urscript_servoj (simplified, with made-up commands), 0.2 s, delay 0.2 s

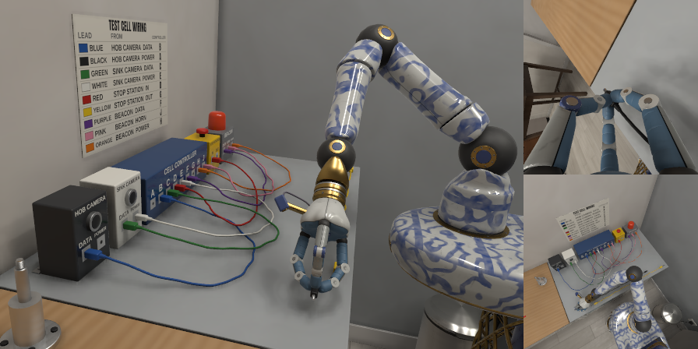R joints 19 50 62 127 20 3 91, 363 375 53, -2 74 -67, 2 -67 -74, 2, tips 0 -6 141, 10 2 143, -11 2 143. Torso joints 525. Base. Camera 317 974 433, 23 -92 -32, -96 -26 7
servoj([0.3398, 0.8779, 1.0853, 2.2107, 0.3499, 0.0487, 1.5887])
rq_move(251)
set_thumb([0.000, -0.006, 0.141])
set_index([0.010, 0.002, 0.143])
set_middle([-0.011, 0.002, 0.143])
set_torso([0.525])
set_base([0.000, 0.000, 0.0000])

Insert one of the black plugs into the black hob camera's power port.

servoj([0.3503, 0.8506, 1.1008, 2.2105, 0.3627, 0.0700, 1.5983])
rq_move(216)
set_thumb([0.000, 0.010, 0.130])
set_index([-0.022, -0.010, 0.116])
set_middle([0.021, -0.009, 0.117])
set_base([0.000, 0.000, -0.0001])
